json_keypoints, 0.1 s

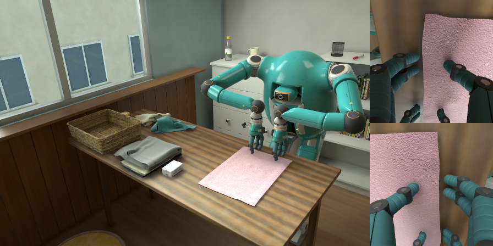R 360 -47 780, 2 0 -100, -100 -5 -2, 38, tips 0 -28 146, 12 27 147, -12 27 146. L 354 81 781, 0 0 -100, 100 5 0, 38, tips 0 28 146, 12 -27 147, -12 -27 147. Base. Camera 1603 653 1557, -66 -64 -40, -67 74 -6
{"right": {"points": [358.3, -46.9, 900.4, 389.3, -45.8, 780.9, 331.4, -48.5, 779.9], "thumb": [0.0, -28.1, 145.7], "index": [11.5, 27.3, 146.8], "middle": [-11.5, 26.5, 146.2]}, "left": {"points": [354.0, 81.1, 900.8, 382.6, 82.8, 780.8, 325.0, 79.7, 780.8], "thumb": [0.0, 27.9, 145.5], "index": [11.5, -26.7, 146.6], "middle": [-11.5, -27.0, 146.6]}, "base": [0.0, 0.0, 0.000]}

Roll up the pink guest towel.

{"right": {"points": [358.4, -46.9, 898.4, 389.3, -45.8, 778.9, 331.3, -48.5, 777.9], "thumb": [0.0, -28.2, 144.9], "index": [11.5, 27.3, 146.1], "middle": [-11.5, 26.9, 146.3]}, "left": {"points": [353.0, 80.9, 898.8, 381.8, 82.6, 778.7, 323.8, 79.5, 778.8], "thumb": [0.0, 28.2, 145.6], "index": [11.5, -27.1, 146.7], "middle": [-11.5, -27.4, 146.7]}, "base": [0.1, 0.0, 0.000]}
